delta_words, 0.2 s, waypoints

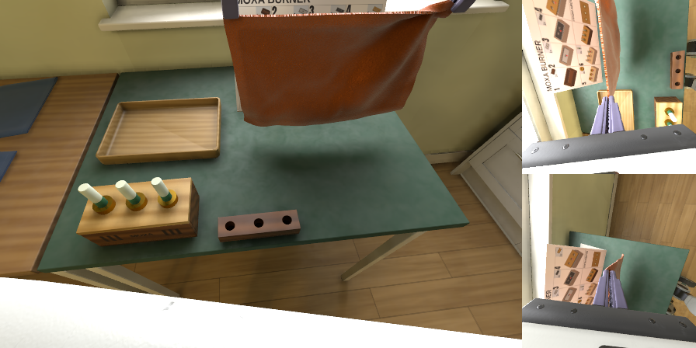R 340 149 462, -5 95 32, 12 33 -94, 4. L -48 141 416, -4 94 33, 11 33 -94, 2. Base. Head 6 55. Camera 1281, 0 82 57, 100 0 0

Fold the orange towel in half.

R right 3 down 31 near 4 tipnear 2 tipright 1 close 4 L right 1 down 31 near 5 tipnear 2 close 2 B500500500
